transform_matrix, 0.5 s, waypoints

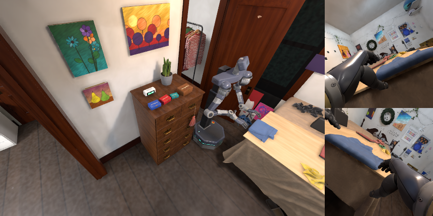R 399 -45 42, 44 23 -87, 87 16 48, 80, tips 15 -1 124, 21 94 125, 4 95 125, -13 95 122, -28 96 107. L 424 203 59, 83 -18 -53, -55 -3 -84, 80, tips 15 1 124, 21 -94 125, 3 -94 125, -13 -95 122, -28 -95 107. Base. Camera 694 -1477 1380, -59 41 -69, 57 82 0
right matrix: -0.245 0.865 0.437 0.399 0.961 0.158 0.226 -0.045 0.127 0.476 -0.870 0.042; gripper: 0.080; thumb: 0.015 -0.001 0.124; index: 0.021 0.094 0.125; middle: 0.004 0.095 0.125; ring: -0.013 0.095 0.122; little: -0.028 0.096 0.107
left matrix: -0.134 -0.547 0.827 0.424 -0.984 -0.028 -0.178 0.203 0.121 -0.837 -0.534 0.059; gripper: 0.080; thumb: 0.015 0.001 0.124; index: 0.021 -0.094 0.125; middle: 0.003 -0.094 0.125; ring: -0.013 -0.095 0.122; little: -0.028 -0.095 0.107
base: 0.000 0.000 0.000

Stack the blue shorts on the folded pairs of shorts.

right matrix: -0.225 0.540 0.811 0.431 0.969 0.033 0.246 0.004 0.106 0.841 -0.531 0.044; thumb: 0.015 0.000 0.124; index: 0.021 0.095 0.125; little: -0.027 0.096 0.107
left matrix: -0.129 -0.530 0.838 0.436 -0.985 -0.030 -0.171 0.198 0.115 -0.847 -0.518 0.037; thumb: 0.015 0.001 0.125; index: 0.021 -0.095 0.125; middle: 0.004 -0.094 0.125; ring: -0.012 -0.095 0.122
